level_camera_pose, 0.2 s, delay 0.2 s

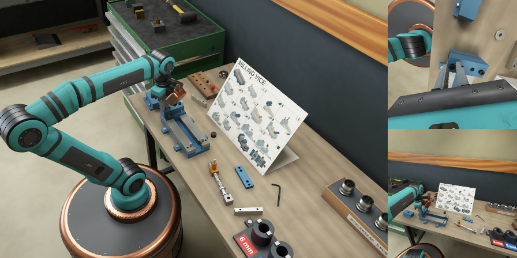R -120 921 1087, -1 100 0, 56 1 83, 18. Camera 1842, 1 70 72, 100 -1 0
R470730522499600500556501583018

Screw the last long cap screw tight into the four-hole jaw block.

R470730522500600499457501590018
